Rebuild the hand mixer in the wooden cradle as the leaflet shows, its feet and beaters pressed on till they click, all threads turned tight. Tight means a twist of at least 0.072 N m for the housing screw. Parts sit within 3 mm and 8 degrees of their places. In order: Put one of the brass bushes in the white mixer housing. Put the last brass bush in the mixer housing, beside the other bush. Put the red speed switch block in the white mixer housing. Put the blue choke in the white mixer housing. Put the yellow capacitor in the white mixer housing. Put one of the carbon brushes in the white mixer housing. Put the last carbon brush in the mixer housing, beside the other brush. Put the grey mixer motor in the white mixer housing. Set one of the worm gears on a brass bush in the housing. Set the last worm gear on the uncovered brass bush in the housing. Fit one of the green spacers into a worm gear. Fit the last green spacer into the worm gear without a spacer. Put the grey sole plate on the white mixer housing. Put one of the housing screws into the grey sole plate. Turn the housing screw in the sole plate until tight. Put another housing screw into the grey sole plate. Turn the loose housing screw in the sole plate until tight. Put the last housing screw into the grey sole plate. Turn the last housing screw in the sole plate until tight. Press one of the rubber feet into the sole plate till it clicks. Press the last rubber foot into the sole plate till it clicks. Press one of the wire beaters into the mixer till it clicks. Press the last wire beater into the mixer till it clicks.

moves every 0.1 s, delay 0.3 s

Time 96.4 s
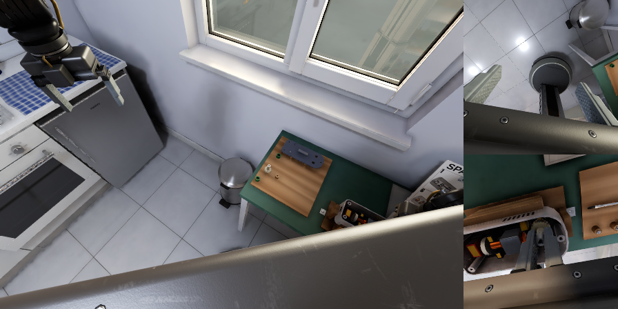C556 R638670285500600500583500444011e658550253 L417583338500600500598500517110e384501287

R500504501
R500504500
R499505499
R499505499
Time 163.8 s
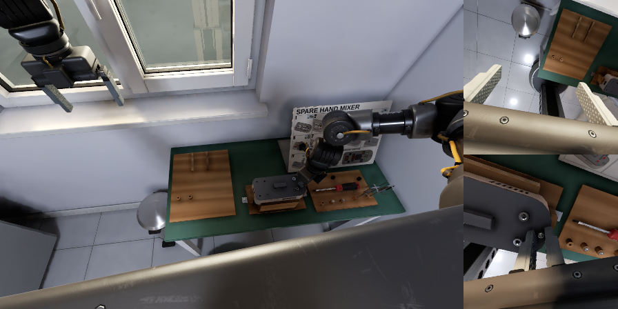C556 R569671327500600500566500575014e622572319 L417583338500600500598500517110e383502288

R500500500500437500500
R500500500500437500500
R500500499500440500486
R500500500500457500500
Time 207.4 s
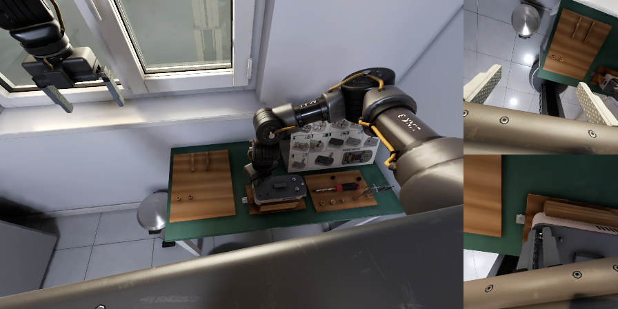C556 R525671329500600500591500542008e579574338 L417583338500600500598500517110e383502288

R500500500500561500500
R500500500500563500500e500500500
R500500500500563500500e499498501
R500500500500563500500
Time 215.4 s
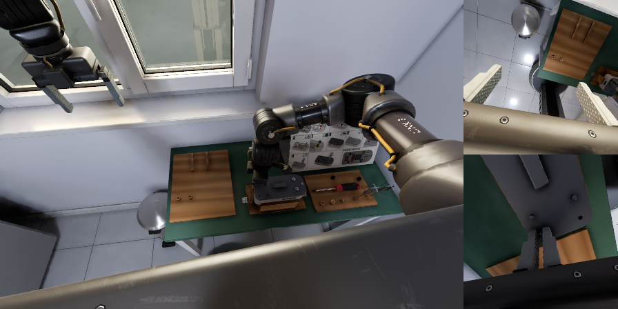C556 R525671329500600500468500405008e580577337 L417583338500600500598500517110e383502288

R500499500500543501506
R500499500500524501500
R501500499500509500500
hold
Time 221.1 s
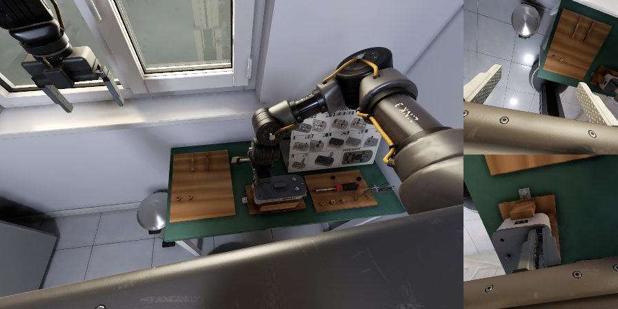C556 R525671329500600500504500600008e574567340 L417583338500600500598500517110e384502288

R500499500500564500500
R500499500500564500500
R500499499500563500500
R500499500500563500500
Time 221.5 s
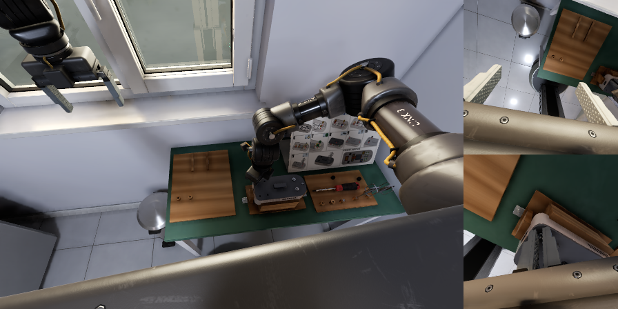C556 R525671329500600500578500563008e577571339 L417583338500600500598500517110e383502288

R500499499500563500500
R500499499500563500500e503507497
R500499499500563500500
R500499500500564500500e499500500
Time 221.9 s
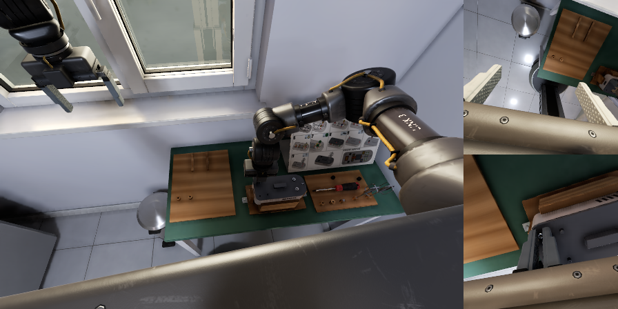C556 R525671329500600500598500482008e579576337 L417583338500600500598500517110e383502288

R500499500500563500500e499498501
R499499500500563500500
R499499499499563500500e499500500
R499499499499564500500e499497501
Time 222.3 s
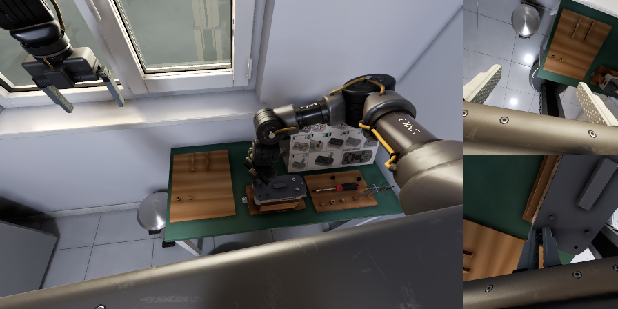C556 R525671329500600500550500414008e580577337 L417583338500600500598500517110e383502288

R499499500500564500500
R499499500500563500500e501500500
R499498500500563500500e500498501
R500498500500560500510
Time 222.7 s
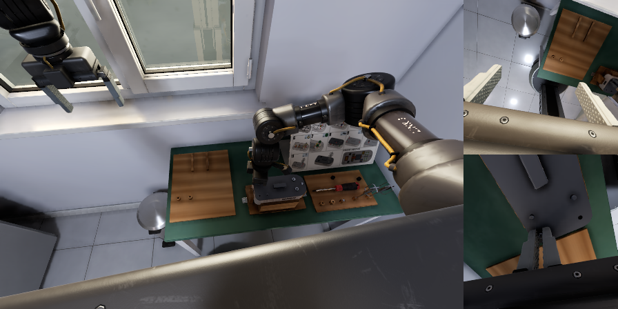C556 R525671329500600500468500405008e579577337 L417583338500600500598500517110e383502288

R500499500500543500506
R500499500500524500500
R500500500500509500500
hold
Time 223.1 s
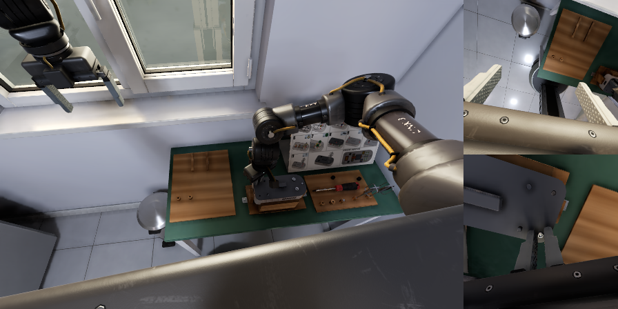C556 R525671329500600500411500454015e580578336 L417583338500600500598500517110e384502288

hold
hold
hold
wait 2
R501501499
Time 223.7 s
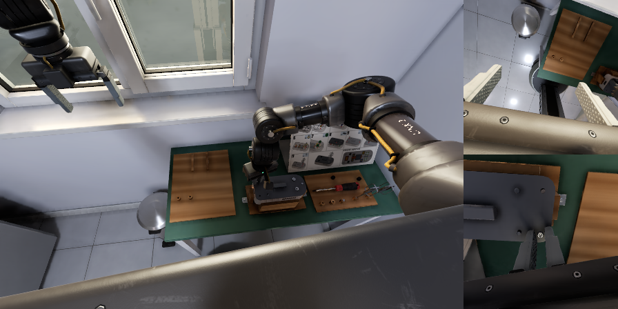C556 R525671329500600500408500461014e580578336 L417583338500600500598500517110e383502288

hold
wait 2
R500499500500478500500e498492503
R500499500500456500500
R500499500500441500500
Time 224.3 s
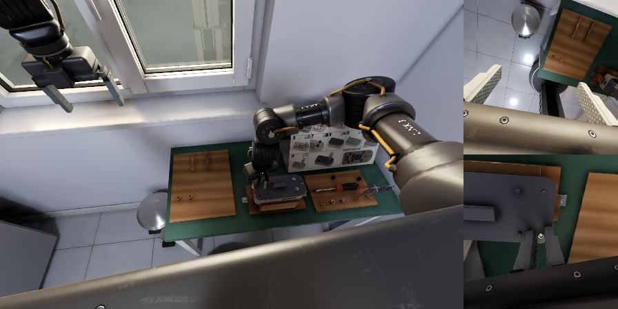C556 R525671329500600500408500461014e580578336 L417583338500600500598500517110e383502288

R499500499500438500500
R499500500500436501500e495488504
R500500500500436500500
R501500500500435500500
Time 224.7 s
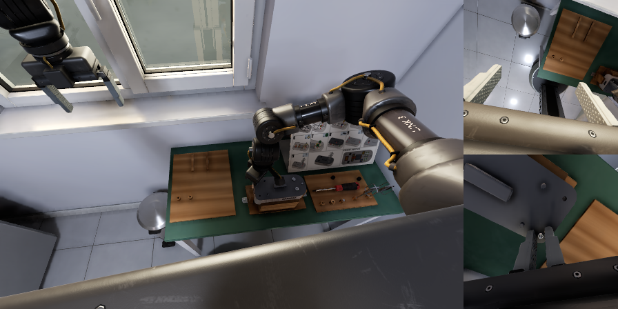C556 R525671329500600500454500411014e579575337 L417583338500600500598500517110e384502288

R500500500500435500500
R500500500500435501500e495489503
R500499500500435500500
R500499500500435500500
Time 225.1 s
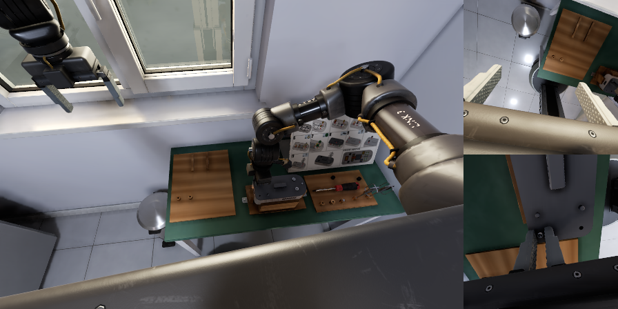C556 R525671329500600500538500407014e577571339 L417583338500600500598500517110e384502288

R500499500501436500500e493489503
R500500500500436501500
R500500500500436501500e493486503
R500500499500436500500e496495501
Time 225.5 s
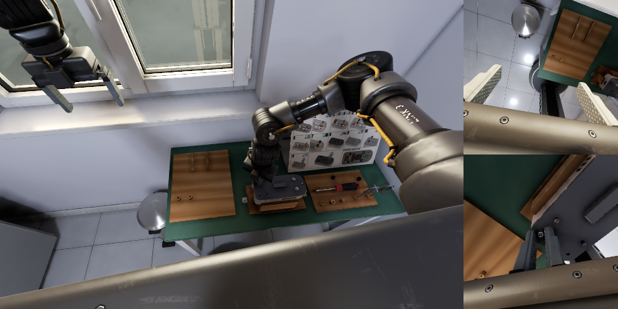C556 R525671329500600500596500470014e574566340 L417583338500600500598500517110e384502288

R500499500501435500500
R500500499500436500500
R500500500500436500500e501501500
R501500500500436500500
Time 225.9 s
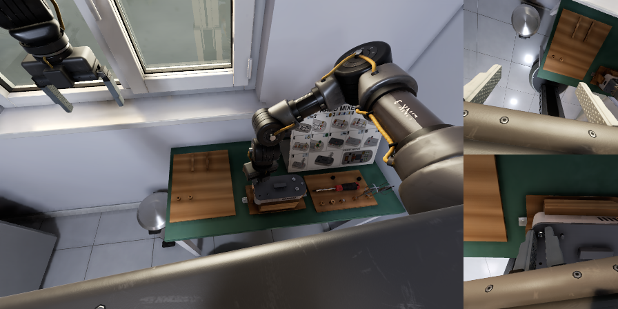C556 R525671329500600500584500554014e572564341 L417583338500600500598500517110e384502288

R501500500500436500500e505505499
R500499501500436500500
R500500499500435500500e500500500
R499499500500435501500e502499500
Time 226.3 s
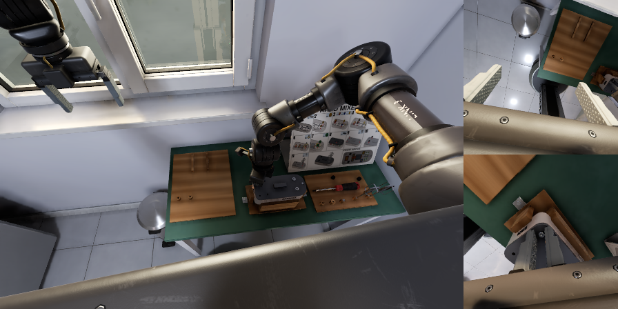C556 R525671329500600500513500599014e572563341 L417583338500600500598500517110e384502288

R500500499500435500500
R500500500500436500500
R500500500500439500486
R500500500500456500500
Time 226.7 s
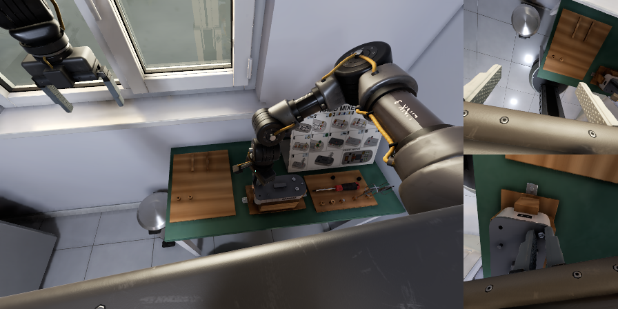C556 R525671329500600500432500574014e572563341 L417583338500600500598500517110e384502288

R500500500500475500500
hold
hold
R500500500500500500500
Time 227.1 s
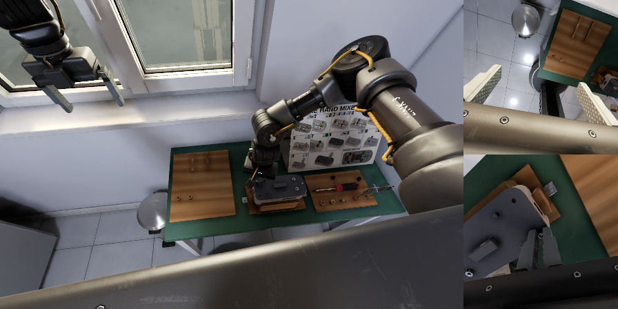C556 R525671329500600500402500520008e570561341 L417583338500600500598500517110e384502288

hold
hold
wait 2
R500500500500522500500
R500500500500545500500
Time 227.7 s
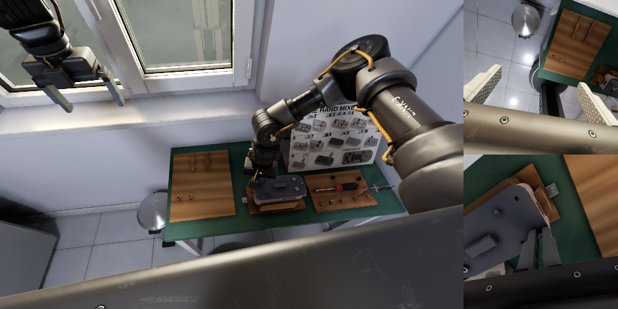C556 R525671329500600500402500518007e569560341 L417583338500600500598500517110e383502288

R500500500500560500500
R500500500500563500500
R500500500500566500500e507509498
R500500499500567500500
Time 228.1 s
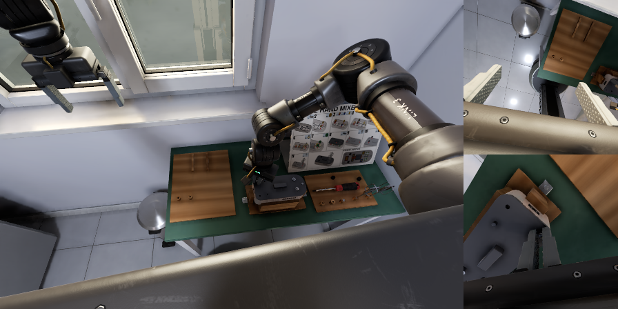C556 R525671329500600500422500562007e572563341 L417583338500600500598500517110e384502288

R500500499500566500500
R501500499500566500500
R501500500500566500500
R501500500500566500500
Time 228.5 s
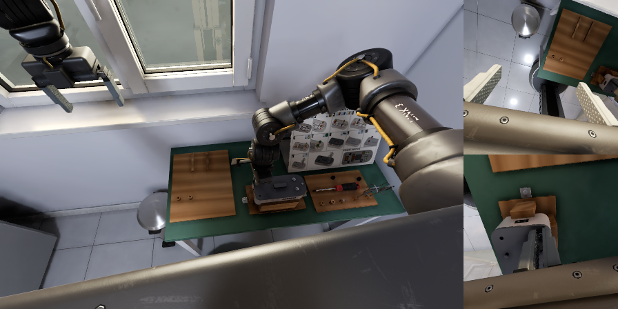C556 R525671329500600500499500600007e575567340 L417583338500600500598500517110e384502288

R500500500500567500500
R500500500500566500500e504509497
R500500499500565500500
R500500499500566500500
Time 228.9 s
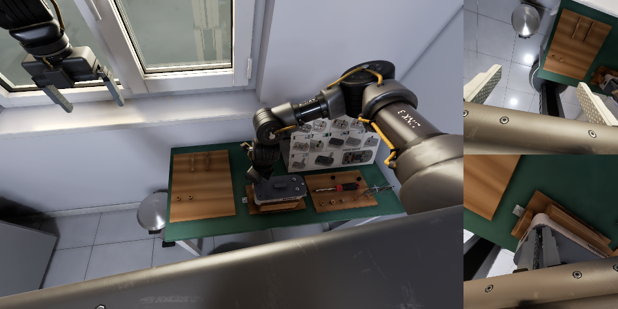C556 R525671329500600500578500563007e578573338 L417583338500600500598500517110e383502288

R500500499500566500500
R499500499499566500500e503508497
R499500499499565500500e499498501
R499500499500566500500
